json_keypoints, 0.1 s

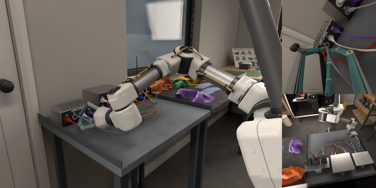R 792 113 37, 96 2 -29, -29 -1 -96, 5, tips 0 -18 199, 4 3 198, -4 2 199. Base. Camera 87 522 357, 64 -72 -26, -75 -66 0
{"arm": {"points": [676.6, 110.5, 71.9, 795.2, 112.6, 49.6, 787.9, 112.4, 25.4], "thumb": [0.0, -17.7, 198.9], "index": [3.9, 2.5, 198.4], "middle": [-4.5, 1.7, 198.6]}, "base": [0.0, 0.0, 0.000]}

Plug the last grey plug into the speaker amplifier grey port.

{"arm": {"points": [681.1, 112.2, 62.7, 800.2, 112.4, 42.5, 792.1, 112.3, 15.0], "thumb": [0.0, -4.7, 194.9], "index": [-11.9, -6.3, 190.6], "middle": [11.5, -6.9, 190.9]}, "base": [0.0, 0.1, 0.000]}
